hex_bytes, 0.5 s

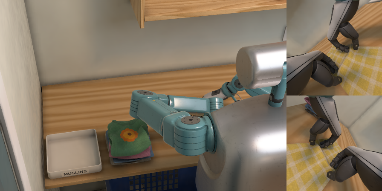R 298 1218 1339, 0 100 0, -96 0 27, 18, tips 15 29 125, 21 61 126, 4 63 126. L 236 1219 1262, 0 100 1, 48 1 -88, 22, tips 15 -27 125, 21 -63 126, 4 -63 126. Base. Camera 1234, 1 64 77, 100 -1 0

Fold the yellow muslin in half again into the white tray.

800800800800800800FFF80386580480377D7F9801789802800800800800800800FFF80279780380488B7FE80086F806800800800
